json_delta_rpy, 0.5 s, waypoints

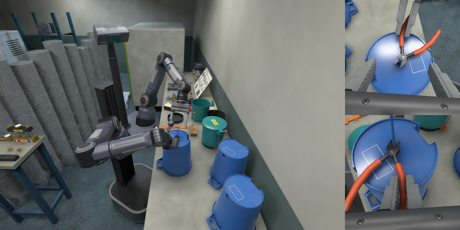R 477 -99 260, -5 70 -71, 99 12 4, 11. L 446 2 327, 18 -62 -77, -96 -28 0, 80. Base. Camera 844 -719 908, -44 72 -54, 85 52 0

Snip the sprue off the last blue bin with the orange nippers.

{"right": {"position": {"x": -4.6, "y": -1.9, "z": -1.9}, "rotation": {"roll": -0.7, "pitch": -0.2, "yaw": -4.8}, "grip": 0.00}, "left": {"position": {"x": 0.0, "y": -0.1, "z": -0.1}, "rotation": {"roll": -0.1, "pitch": 0.0, "yaw": 0.0}}}
